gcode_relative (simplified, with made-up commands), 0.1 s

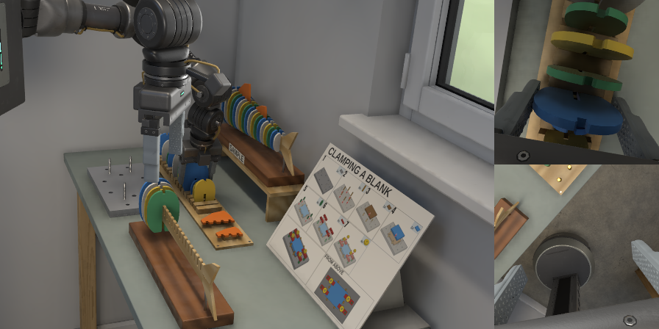R 581 -252 442, 0 0 -100, 0 -100 0, 110. L 424 575 60, -16 23 -96, 83 55 0, 74. Base. Camera 870 -1209 835, -16 92 -37, 98 19 7

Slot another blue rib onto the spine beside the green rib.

T2 G91 G1 X0.3 Y-3.5 Z15.6 A0.0 B0.0 C0.0 S68.4
